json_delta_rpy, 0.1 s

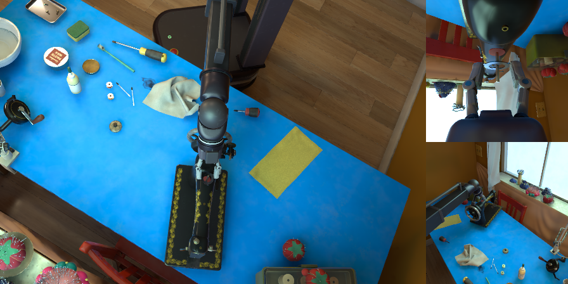R 354 931 240, 10 52 -85, -98 18 0, 35. Camera 564 1207 1250, -23 -33 -92, -95 26 14

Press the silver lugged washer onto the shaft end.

{"arm": {"position": {"x": -0.1, "y": 0.5, "z": 9.0}, "grip": 0.42}}
